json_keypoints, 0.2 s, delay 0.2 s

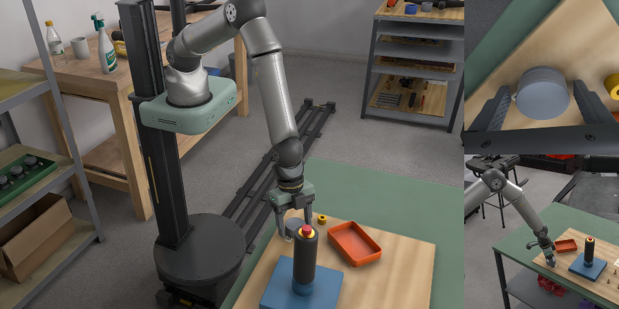R 533 -288 29, 17 -14 -98, 63 77 0, 72. Base. Camera 780 -1072 801, -40 74 -54, 89 45 -5
{"arm": {"points": [512.7, -271.2, 146.5, 503.7, -323.7, 29.5, 562.4, -252.3, 29.5]}, "base": [0.0, 0.0, 0.000]}

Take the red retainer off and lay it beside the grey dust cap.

{"arm": {"points": [514.2, -272.8, 199.7, 505.1, -325.4, 82.7, 563.8, -254.0, 82.6]}}
